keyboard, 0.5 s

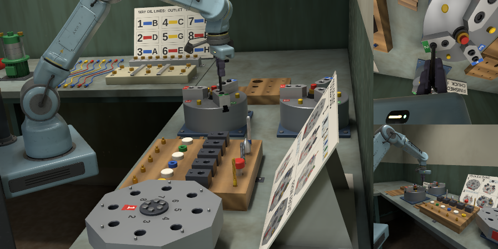R 66 426 1604, 1 100 0, -29 0 96, 7. Base. Camera 622, -3 35 94, 100 9 0

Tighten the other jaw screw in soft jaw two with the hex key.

> a6 q60 x7
